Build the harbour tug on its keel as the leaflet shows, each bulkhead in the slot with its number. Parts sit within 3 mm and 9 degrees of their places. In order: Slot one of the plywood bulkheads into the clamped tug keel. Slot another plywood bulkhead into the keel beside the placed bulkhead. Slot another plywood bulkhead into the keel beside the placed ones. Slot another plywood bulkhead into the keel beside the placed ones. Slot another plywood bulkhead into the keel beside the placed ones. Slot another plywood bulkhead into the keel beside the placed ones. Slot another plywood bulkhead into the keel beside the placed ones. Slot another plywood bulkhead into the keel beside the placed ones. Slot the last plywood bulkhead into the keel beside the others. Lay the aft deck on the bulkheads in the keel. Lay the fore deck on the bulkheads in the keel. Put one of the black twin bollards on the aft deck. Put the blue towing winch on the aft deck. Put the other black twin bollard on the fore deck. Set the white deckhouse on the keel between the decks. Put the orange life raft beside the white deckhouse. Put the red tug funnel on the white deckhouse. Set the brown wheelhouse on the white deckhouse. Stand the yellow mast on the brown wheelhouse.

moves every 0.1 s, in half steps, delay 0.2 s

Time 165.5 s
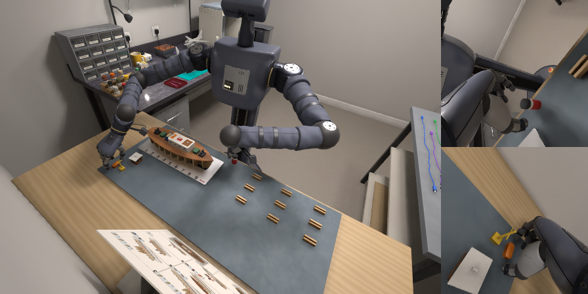C542 R394660396484598506456498410035t515513624i515581625m506544574r490540566l478539559e398615495 L521647408480594528431506428040t515492624i515415626m506456574r490460566l479461560e587599382

R500500500t500504500i500496500
Rt500505500i500495500
Ri500495500
Rt500505500i500495500
Rt500504500i500495500
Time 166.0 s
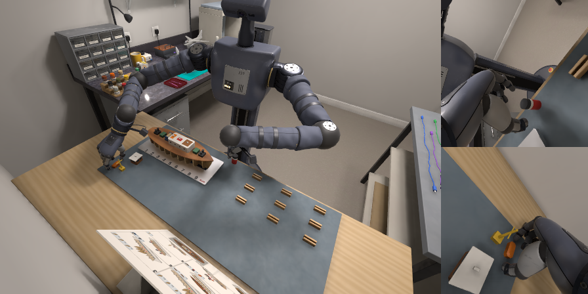C542 R394660396484598506456498410031t515514624i515578625m506544574r490540566l478539559e398615495 L521647408480594528431506428040t515492624i515415626m506456574r490460566l479461560e587599382

Rt500504500i500495500
Rt500504500i500495500
Rt500505500i500495500
Rt500505500i500495500
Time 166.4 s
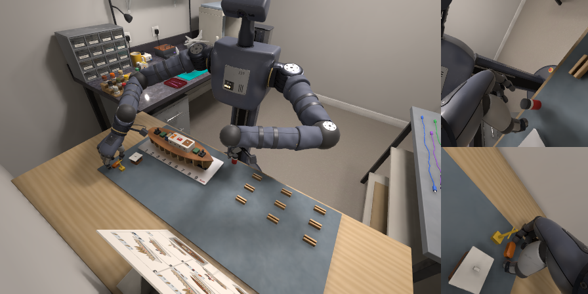C542 R394660396484598506456498410025t515518625i515572625m506544574r490540566l478539559e398615495 L521647408480594528431506428040t515492624i515415626m506456574r490460566l479461560e587599382

Rt500505500i500495500
Rt500501500i500499500
Rt501507499i501494499m500500499r500500499l500500499
Rt501512497i501489497m500500497r500500497l501500497
Rt501516496i502486496
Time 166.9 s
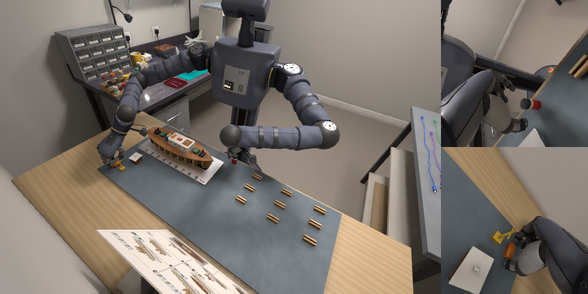C542 R394660396484598506456498410019t515522625i515568626m506544574r490540566l478539559e398615495 L521647408480594528431506428040t515492624i515415626m506456574r490460566l479461560e587599382

R500498500m500500497r500500497
R500480500t501516497i502485496m500500497r500500497l501501497
R504456501t501515497m500500497
R517424506m500500497r500500497
R538400513500502500500m500500497r500500497l500500498
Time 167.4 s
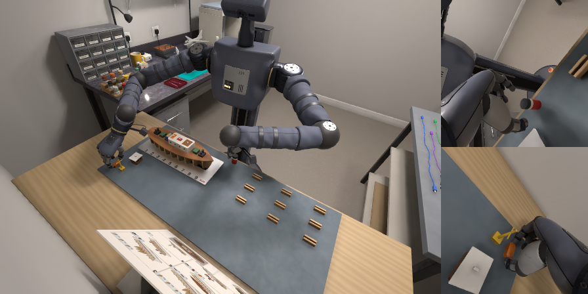C542 R394659396484598506456498410017t515524624i515567625m506544570r490540562l479539556e398614495 L521647408480594528431506428040t515492624i515415626m506456574r490460566l479461560e587599382

R567400521500504500500
R592416529502506498500m500500497r500501498l500500498
R611438535502506498500
R621456537502506500500e514500456
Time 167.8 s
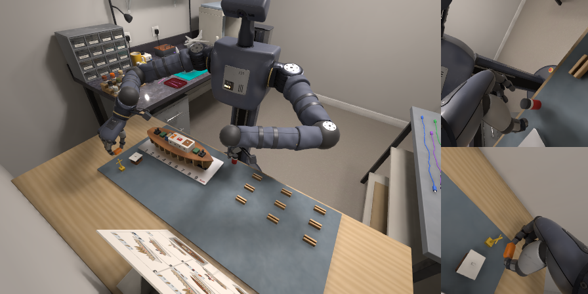C542 R402640398483598505455497411017t515524625i515567625m506544567r491540559l479540553e396608494 L521647408480594528431506428040t515492624i515415626m506456574r490460566l479461560e587599382

R627472539502508500500m500501498r499501499l500501499e514490448
R629484539502508498500e511460443
R626492541502508498500e514438436 L500500500
R616498538502508498500r500501499l500501499e519434433
